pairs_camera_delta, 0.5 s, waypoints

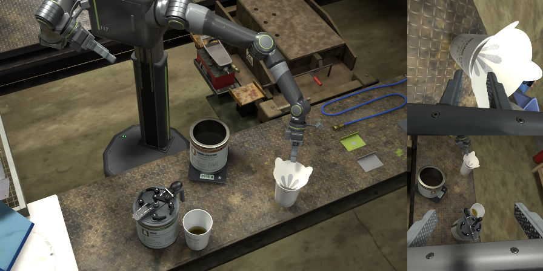R -300 -253 1583, 73 50 48, 35 33 -88, 110. L 366 90 2065, -7 94 33, -15 32 -94, 33. Camera 1820, 2 -65 -76

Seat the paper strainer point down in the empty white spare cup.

R: position x=-1 y=-1 z=+0 | L: position x=+4 y=-60 z=-21 rotation rx=+0.0 ry=+0.0 rz=+0.1
